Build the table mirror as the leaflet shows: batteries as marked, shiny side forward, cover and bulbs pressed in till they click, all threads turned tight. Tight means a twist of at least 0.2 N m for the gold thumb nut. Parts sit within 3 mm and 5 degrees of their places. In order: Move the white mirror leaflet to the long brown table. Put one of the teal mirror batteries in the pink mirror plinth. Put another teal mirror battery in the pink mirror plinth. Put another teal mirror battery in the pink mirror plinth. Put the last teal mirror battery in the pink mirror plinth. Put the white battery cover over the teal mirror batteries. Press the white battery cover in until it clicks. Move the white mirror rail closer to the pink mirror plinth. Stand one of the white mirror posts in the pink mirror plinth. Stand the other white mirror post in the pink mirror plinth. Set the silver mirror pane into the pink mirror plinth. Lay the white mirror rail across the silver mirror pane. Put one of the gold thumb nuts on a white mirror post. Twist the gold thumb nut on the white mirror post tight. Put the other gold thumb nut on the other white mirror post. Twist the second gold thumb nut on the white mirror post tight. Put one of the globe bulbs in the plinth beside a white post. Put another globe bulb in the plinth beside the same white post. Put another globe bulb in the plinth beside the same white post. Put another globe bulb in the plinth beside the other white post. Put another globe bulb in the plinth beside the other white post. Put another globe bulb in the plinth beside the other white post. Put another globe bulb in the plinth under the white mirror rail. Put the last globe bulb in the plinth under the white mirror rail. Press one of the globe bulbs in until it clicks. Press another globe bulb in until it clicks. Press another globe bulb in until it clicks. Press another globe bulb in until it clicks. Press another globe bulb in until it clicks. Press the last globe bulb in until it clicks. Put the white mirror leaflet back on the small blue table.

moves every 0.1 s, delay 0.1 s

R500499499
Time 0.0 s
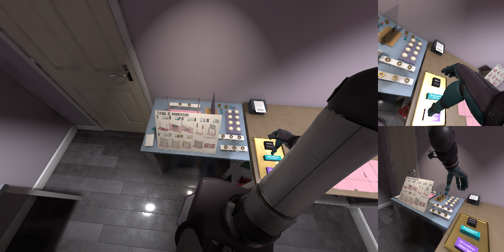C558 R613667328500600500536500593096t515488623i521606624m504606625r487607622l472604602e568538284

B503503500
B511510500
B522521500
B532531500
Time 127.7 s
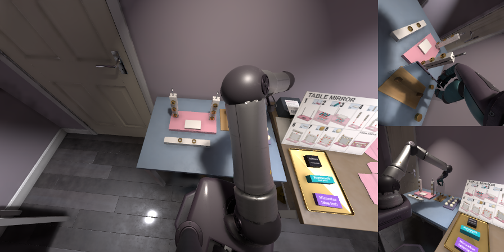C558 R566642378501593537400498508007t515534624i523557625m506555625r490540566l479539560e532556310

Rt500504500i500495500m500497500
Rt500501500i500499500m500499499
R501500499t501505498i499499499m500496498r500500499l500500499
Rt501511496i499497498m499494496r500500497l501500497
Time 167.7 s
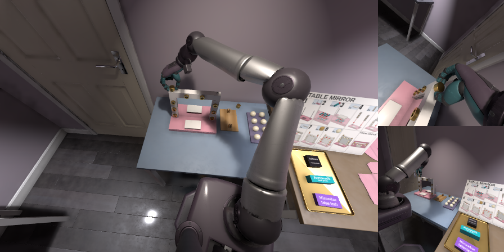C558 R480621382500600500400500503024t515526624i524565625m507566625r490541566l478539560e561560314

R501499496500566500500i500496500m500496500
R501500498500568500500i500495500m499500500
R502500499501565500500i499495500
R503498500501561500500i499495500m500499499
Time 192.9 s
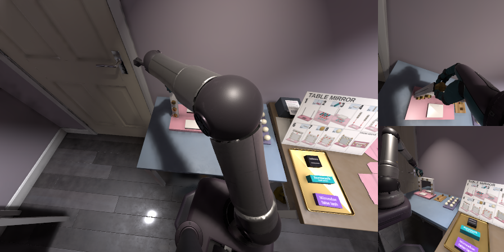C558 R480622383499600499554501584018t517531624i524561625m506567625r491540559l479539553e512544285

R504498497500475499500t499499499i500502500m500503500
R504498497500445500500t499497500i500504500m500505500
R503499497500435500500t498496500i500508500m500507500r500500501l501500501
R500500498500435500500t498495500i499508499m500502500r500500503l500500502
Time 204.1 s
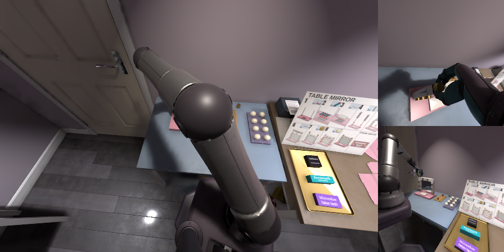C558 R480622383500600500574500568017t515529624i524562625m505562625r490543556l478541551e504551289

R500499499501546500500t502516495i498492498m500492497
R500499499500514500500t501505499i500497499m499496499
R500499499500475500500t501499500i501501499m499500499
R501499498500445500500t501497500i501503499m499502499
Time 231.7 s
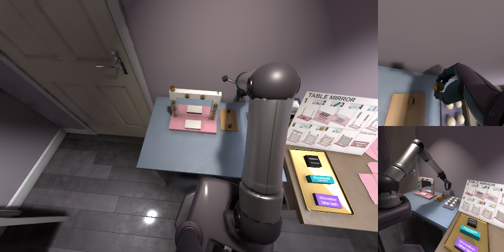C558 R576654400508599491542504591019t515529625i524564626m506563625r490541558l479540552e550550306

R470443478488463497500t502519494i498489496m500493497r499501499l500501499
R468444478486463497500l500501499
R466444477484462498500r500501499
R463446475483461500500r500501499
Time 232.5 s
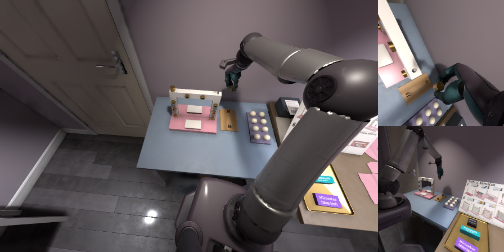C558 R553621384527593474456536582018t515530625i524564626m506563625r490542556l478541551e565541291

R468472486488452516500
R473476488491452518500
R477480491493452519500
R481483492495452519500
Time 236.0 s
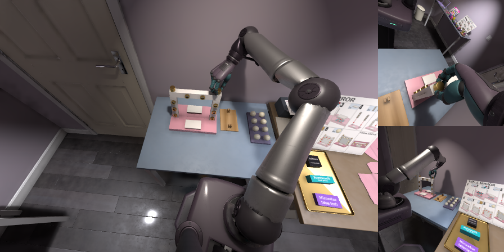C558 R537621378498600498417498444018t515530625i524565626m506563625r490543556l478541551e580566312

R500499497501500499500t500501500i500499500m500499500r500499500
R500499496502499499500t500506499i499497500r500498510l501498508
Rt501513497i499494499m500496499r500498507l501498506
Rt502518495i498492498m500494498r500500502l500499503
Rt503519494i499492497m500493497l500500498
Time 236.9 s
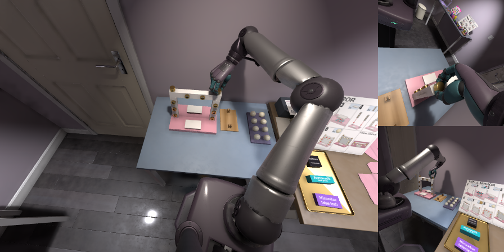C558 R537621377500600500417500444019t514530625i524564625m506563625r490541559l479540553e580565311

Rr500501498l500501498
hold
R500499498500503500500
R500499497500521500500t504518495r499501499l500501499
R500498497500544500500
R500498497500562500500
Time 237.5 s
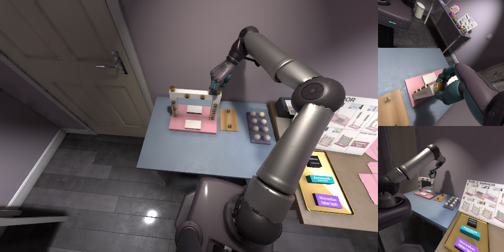C558 R537621377500600500412500453019t514530625i525564625m506563625r490542557l478542551e582561306

R500498497500571500500
R500498497500573501500
R500499497500574501500
R499499497501573501500
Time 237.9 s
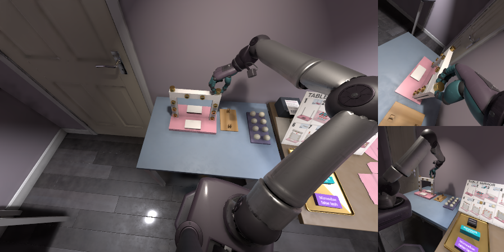C558 R537621377501600500404501529019t514530625i524564625m506563625r490543556l478542551e581545287

R499499497501572500500
R499499497501565500500
R499499497501557500500
R499499498502550501500
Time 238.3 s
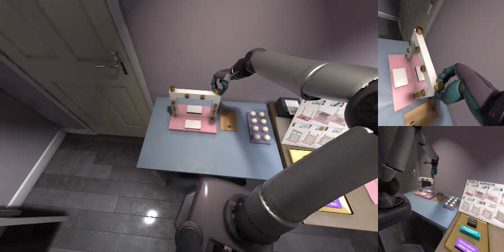C558 R537621377501600499453502588018t514530625i525564625m506564625r490543556l478542551e562533274

R499499498502546501500
R499499498501544500500
R498499498501543500500
R499498499501537500500t503512497i498494499m500494498
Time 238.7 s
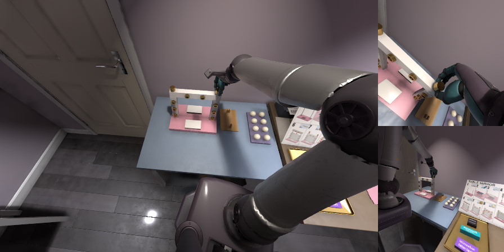C558 R537621377500600499503501600018t514531625i525565625m506564625r490543556l478542551e548530271

R499499499501514500500t501503499i499498499m500498499
R499499499501488500500t500498500i500501500m500501500
R500499499500468500500t500497500i501503500m500503500
R500499498500460500500t500494500i501505500m500505500
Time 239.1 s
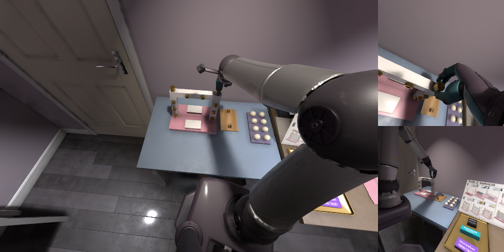C558 R537621377500600500515500599022t514529625i524566625m506566625r490543556l478542551e548530271

R501499499500457500500t500492500i500506500m500507500r500498504l500500503
R501498499501456500500t501495500i499503500m501507500r500499504l501498505
R501498500501452501500m501502500r501497504l501497504
R501498499501444501500m500498500r500499505l501498504
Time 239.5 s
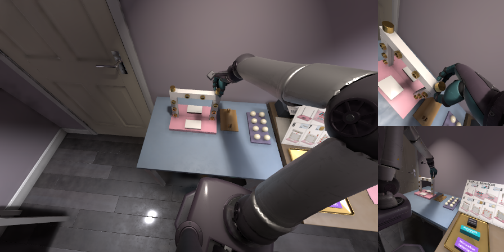C558 R537622377501600499467501594035t515522625i524571626m506574625r490541560l479541555e561532274

R501498500501436502500m500497500r500500505l500500503
R501497500501430502500l500500503
R502497500500428502500r500500502
R502498499500427501500r500500501
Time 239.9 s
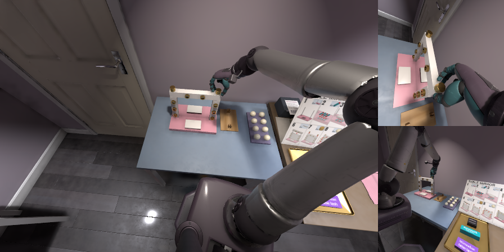C558 R537621377501600500413501550034t515522625i524571626m506571625r490541565l479540558e579543287

R502500499500426501500t500506500i500494500m500495500l500500501
R501501499499426500500
R501501499499444500500t500506500i500494500m500495500
R501501498499487500500t500501500i500494500m500495500
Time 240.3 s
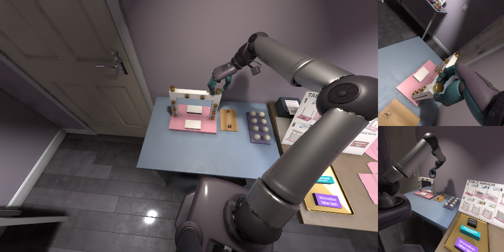C558 R537621377499600501405500469025t515526625i524566626m506567625r490540566l478539560e582560306

R501500497499530499500i500494500m500495500
R501500497499558499500i500499500m500495500
R501500497499569500500t500503499i499498499m500499500
R501501499500573500500t501509498i499496499m500497498l501500499
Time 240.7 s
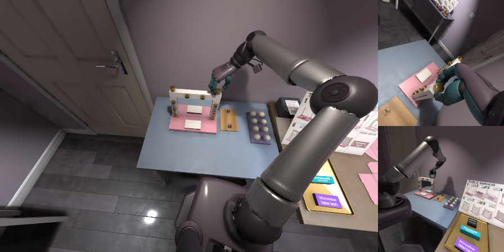C558 R537621377500600500400500496022t515525625i524562626m507563626r490540566l478539560e583550295

R502501498500574500500t502515496i499493498m499494497r500500497l501500497
R501501498500573500500t503518495i499491497m499492496
R501501498500570500500r500500497
R501500498501562500500m500491497r500500497l500500498
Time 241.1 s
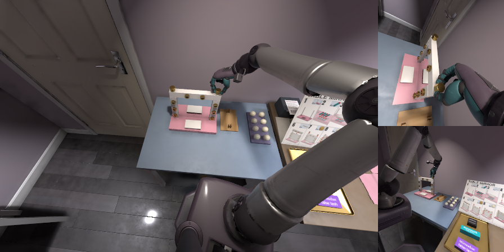C558 R537621377500600499423501563019t514528624i524561625m506563625r490540564l479539557e574539281

R501500498501553500500l501500498
R501500497501548500500m500491497r500500497l501501498
R501500497501545500500r500500497l500501498
R500499497501544499500
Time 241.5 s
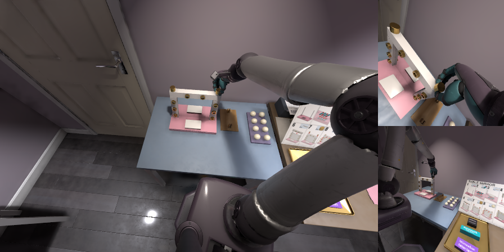C558 R537621378499600499483501599018t514529624i525561625m506563625r490540560l479540555e553531271

R500499497500544499500t504515496i498491497r500501497l500500498
R500499497500529499500t502507498i499495498m500495498r500500499l500500499
R501500497500503499500t500499500i500499500m500499500r500500501l501500501
R501500497500478499500t500497500i500502500m500502500
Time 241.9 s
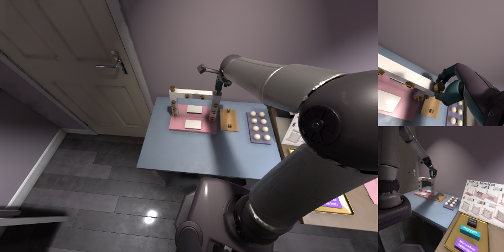C558 R537621377499600500525500597019t515529624i525562625m506564626r490541558l479540553e545530270

R501500498500464499500t500495500i500503500m500503500
R501500498500459500500t500493500i500507499m500506499r500500502l500500502
R500500499501457500500t500496500i499507499m500506499l500499502
R501499500501456501500r500500502l500498503
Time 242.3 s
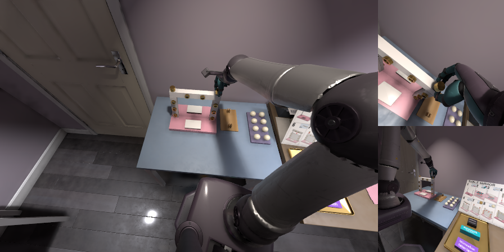C558 R537622377500600499487501599030t514523624i525568625m506569625r490540560l479540555e554531272

R501498500501450501500i499502500m500501500r500500502l500498503
R501497500501442501500i499499500m500499500r500500502e560523528
R500497500501434501500r500500502
R501497500501430502500r500500502l500501501
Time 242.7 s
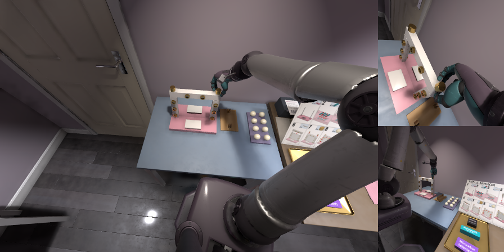C558 R537622377501600499435501576034t514523624i524571625m506571625r490540563l479538558e571537280

R502498499500427502500r500500502
R502498499500426501500i500501500r500500502l500501501
R502500499499426500500t501504500i500497500m500496500
R501501499499427500500
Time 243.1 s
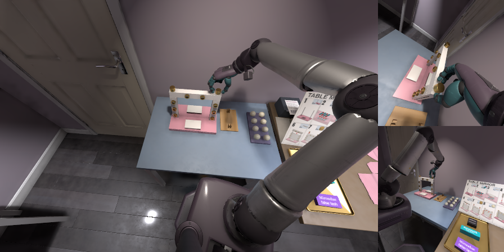C558 R537621377500600501400500504033t514523624i523571625m506571625r490540565l478539559e583553298

R501501499498441500500m500496500
R501501499498464500500t500503500i500497500m500496500
R501500498499484499500m500496500
Rt500498500i500497500m500496500
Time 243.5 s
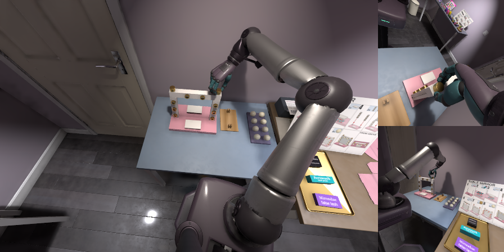C558 R537621377499600500416499446024t515527624i523567625m506566625r490540566l478539559e580563310

Ri500497500m500498500
Rm500501500
R501500499i500497500
Ri500497500m500501500
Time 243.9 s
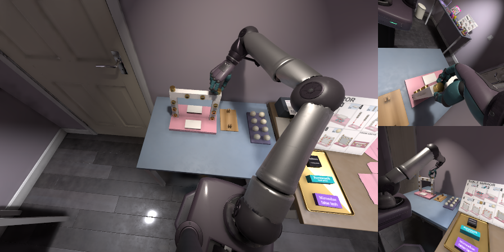C558 R537621377500600500417500444025t515524624i524564625m506565625r490540566l478539559e579564311

R501500499t500501500i500501500m500499500
Rt500507499i500498499m500496499r500500499l501500499
Rt501513497i499496498m500493497r500500497l501500497
R501500499t501515496i499494498m500493497
Rt501513497r500500497
Ri499493499m500493498r500500497l501500498
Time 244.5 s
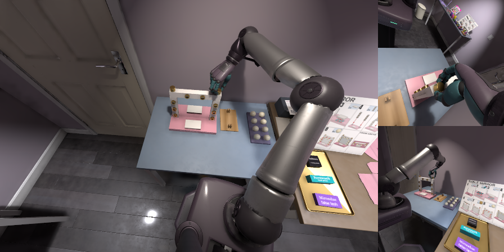C558 R537621377500600500417500444020t516528623i523563624m506563625r490540563l479539557e579564311

Rl501500498
R501500498500505500500r500500497l500500498
R501500498500525500500r500500497l500500498
R501499498500547500500
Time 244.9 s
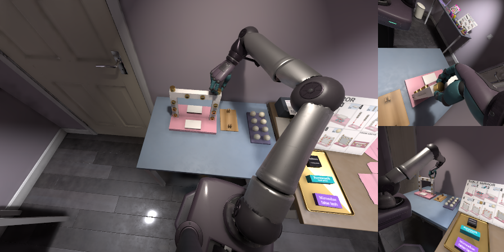C558 R537621377500600500415500447020t515528624i523563625m507563625r491540560l479539554e579564311

R501499498500564500500i499494498m499493497r499501498l500501498
R501499498500571500500
R501499498501574500500
R501500498501574500500r500501499l500501499
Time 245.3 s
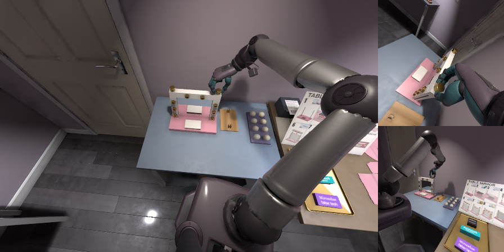C558 R537621377501600499403501523019t514528624i523562625m506563625r490541557l479540552e581547291

R501500498501573500500
R501500498501571500500
R501500498501563500500t504513497r500501499l500501499
R501500497502555500500
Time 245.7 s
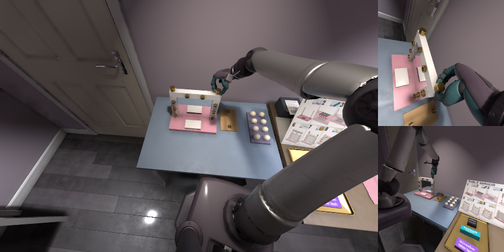C558 R537622378501600499449501586019t514528624i523562625m506563625r490541557l478541551e565534276

R501500497502548500500
R501500497501545500500
R500499497501544500500
R500499498500544500500
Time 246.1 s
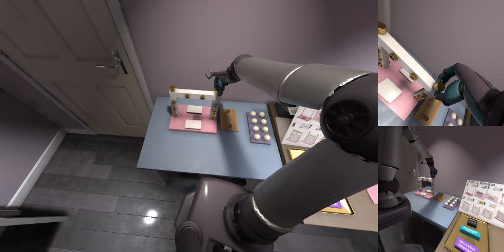C558 R537621377500600499499501600019t515529624i524563625m506564625r490542556l478542551e550531271

R500499498501534499500t502507499i499496499m500495499r500501500
R500500498501508499500t500501500i500499500m500499500r500501500
R500500497500483499500t500498500i500502500m500502500r500499500
R501500498500466500500t500496500i500504500m500503500r500499500
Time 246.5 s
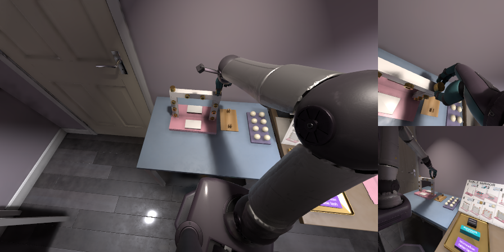C558 R537621377500600500518500598022t515528624i524565625m506565625r490542556l478542551e546530271

R501500498500459500500t500495500i500504500m500504500
R501499499501457500500t500497500
R501498499501457500500
R500498500501452501500t500499500i500501500m500502500r500499504l500499501
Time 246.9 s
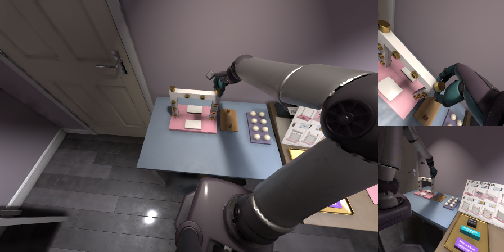C558 R537622377501600499472501596029t515524624i524569625m506569625r490542556l478542551e557531273

R500498500500444501500i500501500l501498505
R500497500500435502500i500501500r500499507l500498504
R501496500501430502500i500501500l501498506
R501497500501427502500r500500504
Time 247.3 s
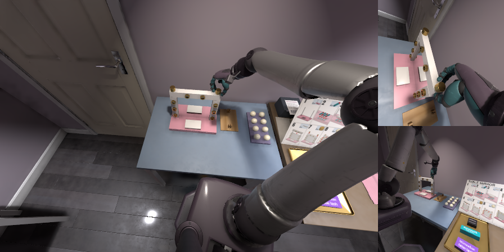C558 R537622377501600500418501557031t515524624i524570625m506570625r490540563l478540556e574539283

R502498499500426502500l501499504
R501499499499426501500t500504500i500495500m501495500r500500502l500500502
R502500499499426501500
R501500499499448500500t500504500i500495500m500495500
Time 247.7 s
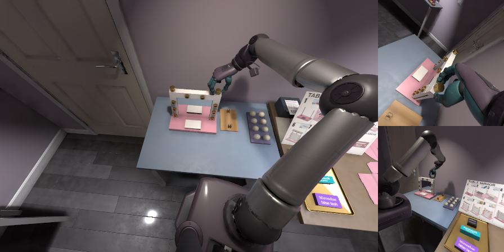C558 R537621377500600501403500477026t515526624i524567625m507567626r490540565l479539559e582556302

R501501499499491500500t500503500i500495500m500494500
R500500498499534500500t500499500i500495500m500494500
R501499497499560500500i499500500m500494500
R501499497500570500500t501505499i499498499m500498499
